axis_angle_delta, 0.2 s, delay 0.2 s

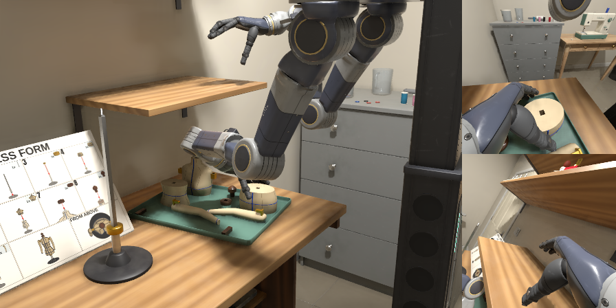R 484 -98 465, 38 55 -74, 57 49 66, 96, tips 15 -12 123, 21 106 124, 4 106 125, -13 107 122, -28 104 102. L 362 -41 66, -59 -3 -81, -5 100 0, 96, tips 15 12 123, 21 -105 124, 4 -106 125, -12 -107 122, -28 -104 102. Base. Camera -227 1043 560, 51 -81 -30, -85 -52 -3

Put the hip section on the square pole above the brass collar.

right position: 0.0 0.0 0.0
left position: 0.0 0.0 -1.8; rotation: -0.17 -0.95 0.26 0.1; thumb: 0.0 0.0 0.1; index: 0.0 0.1 0.0; middle: 0.0 0.0 0.0; ring: 0.0 0.0 0.0; little: 0.0 0.0 0.0
